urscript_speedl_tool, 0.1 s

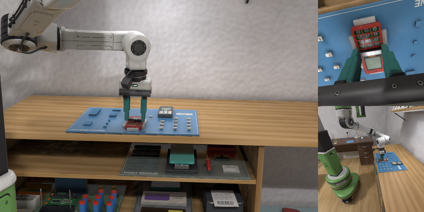R -72 329 1229, -3 99 10, -100 -3 7, 40. Base. Camera 366, 0 23 97, 100 -1 0

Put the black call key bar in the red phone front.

speedl(in_tool([0.008, -0.004, 0.012, 0.00, 0.00, 0.00]), a=5)
rq_move(153)
set_base([0.000, 0.000, 0.00])
